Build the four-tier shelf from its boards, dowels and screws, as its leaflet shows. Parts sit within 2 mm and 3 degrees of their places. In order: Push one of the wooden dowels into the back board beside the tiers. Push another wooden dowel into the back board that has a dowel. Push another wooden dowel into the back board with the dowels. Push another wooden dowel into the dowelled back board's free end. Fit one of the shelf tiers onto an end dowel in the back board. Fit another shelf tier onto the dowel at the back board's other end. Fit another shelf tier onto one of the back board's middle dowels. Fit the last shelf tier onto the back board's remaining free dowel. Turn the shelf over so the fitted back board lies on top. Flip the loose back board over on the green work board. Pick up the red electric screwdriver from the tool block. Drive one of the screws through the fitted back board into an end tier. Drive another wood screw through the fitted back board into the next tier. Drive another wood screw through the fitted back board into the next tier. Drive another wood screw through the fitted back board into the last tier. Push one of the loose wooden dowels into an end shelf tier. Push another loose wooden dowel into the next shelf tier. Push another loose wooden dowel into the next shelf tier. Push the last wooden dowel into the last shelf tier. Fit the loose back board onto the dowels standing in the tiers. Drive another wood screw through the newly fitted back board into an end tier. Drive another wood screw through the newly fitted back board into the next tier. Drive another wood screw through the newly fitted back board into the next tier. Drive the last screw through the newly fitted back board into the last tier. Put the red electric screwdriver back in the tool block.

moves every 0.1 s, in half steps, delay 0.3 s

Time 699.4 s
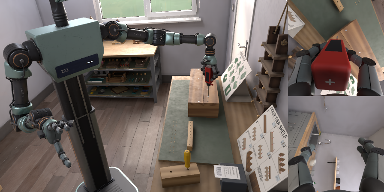C531 R426621379565498424512402512112t500435646i512565647m488564647e335657472 L588670570500600493438506578035t500525644i512472647m488473646e511606595

L497504500
L494504500
L494506500
L494506500
L497506500
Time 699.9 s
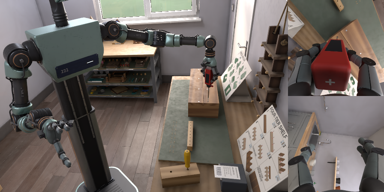C531 R426621379565498424512402512112t500435646i512565647m488564647e335657472 L588673570500600493438506578035t500525644i512472647m488473646e511608594

L497504500
L496502499
L494500500
L496502502
L496506502
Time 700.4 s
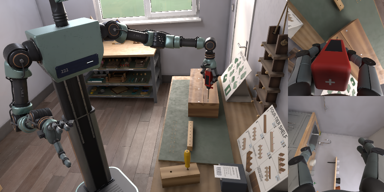C531 R426621379565498424512402512112t500435646i512565647m488564647e335657472 L588676570500600493438506578035t500525644i512472647m488473646e511609593

L496508502
L497496500
hold
hold
hold
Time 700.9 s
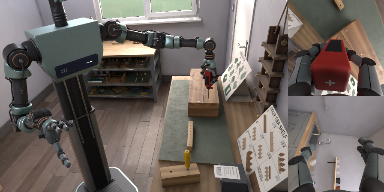C531 R426621379565498424512402512112t500435646i512565647m488564647e335657472 L588676570501600493437506578035t500525644i512472647m488473646e511610592

hold
hold
L494498500
L494504500
L496510499
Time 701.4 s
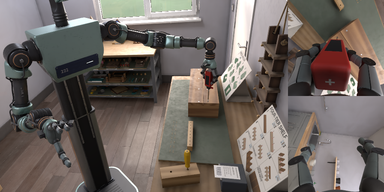C531 R426621379565498424512402512112t500435646i512565647m488564647e335657472 L588676570500600493437506578035t500525644i512472647m488473646e511610592

L497514500
L496520502
L497522500
L497524500
L497526500
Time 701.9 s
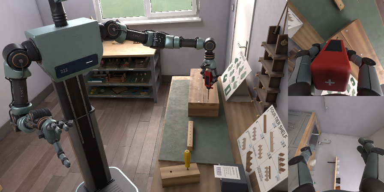C531 R426621379565498424512402512112t500435646i512565647m488564647e335657472 L588676570501600493437506578035t500525644i512472647m488473646e511610592

L497528503
L497528503
hold
L499530502
hold
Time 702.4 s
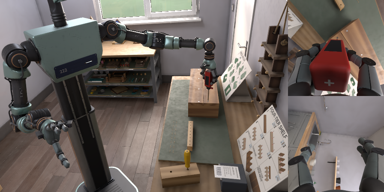C531 R425621379565498424512401512112t500435646i512565647m488564647e335657472 L588676569501600493437506578035t500524643i512472646m488473646e511610591

hold
hold
L499530502
hold
hold
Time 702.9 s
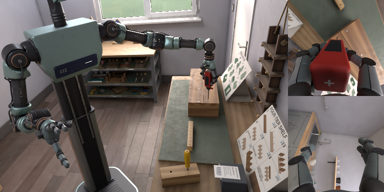C531 R425621379565498424512401512112t500435646i512565647m488564647e335657472 L588677569501600493437506578035t500524643i512472646m488473646e511611591

L497530500
hold
hold
L499530502
hold
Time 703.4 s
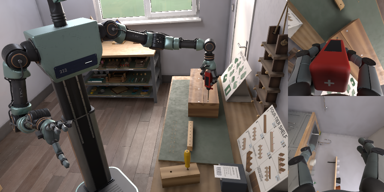C531 R425621379565498424512401512112t500435646i512565647m488564647e335657472 L588677569501600493437506578035t500524643i512472646m488473646e511611591

hold
L499530502
hold
L497530500
hold
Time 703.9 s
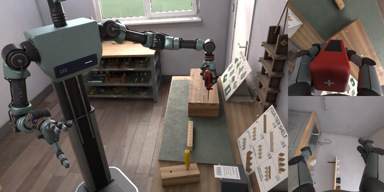C531 R425621379565498424512401512112t500435646i512565647m488564647e335657472 L588678569501600493437506577035t500524643i512472646m488473646e511611590

hold
L499530502
L499530502
hold
L497530500
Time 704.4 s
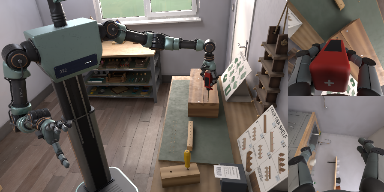C531 R425621379565498424512401512112t500435646i512565647m488564647e335657472 L588678569501600493437506577035t500524643i512472646m488473646e511612590

hold
L499530502
L499530502
hold
L497530500
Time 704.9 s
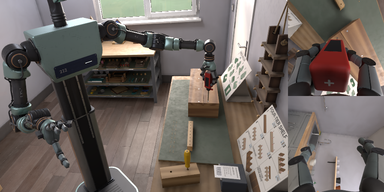C531 R425621379565498424512401512112t500435646i512565647m488564647e335657472 L588679569501600493437506577035t500524643i512472646m488473646e511612590

hold
L497530503
L497530503
L499530502
L499530502
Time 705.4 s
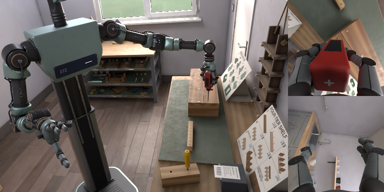C531 R425621379565498424512401512112t500435646i512565647m488564647e335657472 L588679569501600493437506577035t500524643i512472646m488473646e511612590

hold
L499532502
hold
hold
hold
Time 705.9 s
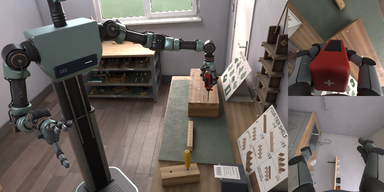C531 R425621379565498424512401512112t500435646i512565647m488564647e335657472 L588679569501600493437506577035t500524643i512472646m488473646e511612589

L497530503
hold
L499532502
hold
L497530500
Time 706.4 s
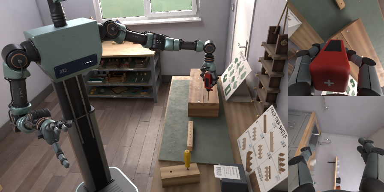C531 R425621379565498424512401512112t500435646i512565647m488564647e335657472 L588680569501600493437506577035t500524643i512472646m488473646e511612590

hold
hold
L497532503
hold
hold
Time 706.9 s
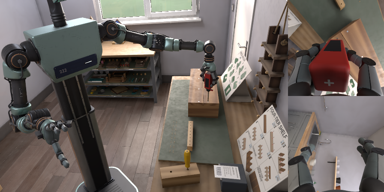C531 R425621379565498424512401512112t500435646i512565647m488564647e335657472 L588680569501600493436506577035t500524643i512472646m488473646e511612589

hold
hold
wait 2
L499506502
L495486493500506503500
L482480463502512504500
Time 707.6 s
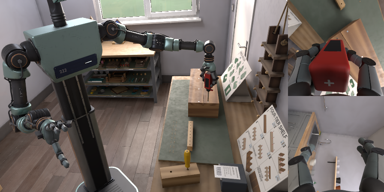C531 R425621379565498424512401512112t500435646i512565647m488564647e335657472 L588680569501600493436506576035t500524643i512471646m488473646e511612590

L461480426502516504500
L440488401500516506500
L430498394502516504500
L431506396502518504500
L433510394502518504500
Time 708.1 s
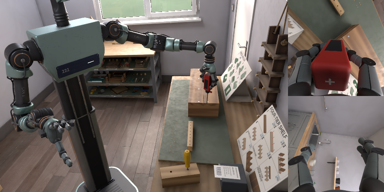C531 R427621379565498424512402512112t500435646i512565647m488564647e335657471 L581678557497600494443503582035t500525644i512472647m488473646e509614591

L439510397500516503500
L437510398499514502500
L434508396497516503500
L431506396497516500500
L431506396497514500500
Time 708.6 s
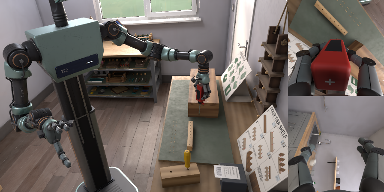C531 R427621379565499424512402512112t500435646i512565647m488564647e335657472 L565681530494600497456500590035t500525644i512472647m488473646e505627580

L433506397497514500500
L435508398497514500500
L433508397498514499500
L431506396498514499500
L432504399498516499500
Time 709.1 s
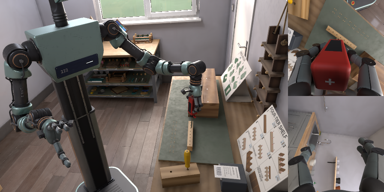C531 R426621379565498424512402512112t500435646i512565647m488564647e335657472 L548684503493600496468502595035t500525644i512472647m488473646e497640561

L430506397498516499500
L432506399498514499500
L433504397498514499500
L435504398498514499500
L433504397496514499500
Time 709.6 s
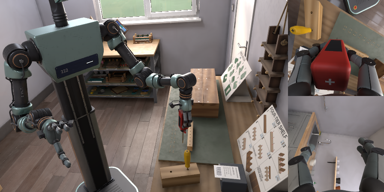C531 R426621379565498424512402512112t500435646i512565647m488564647e335657472 L530686475493600496481503598035t500525644i512472647m488473646e483646536

L436504400497514497500
L443508416497512497500
L453514433497510497500
L472526465
L489532488498502499500
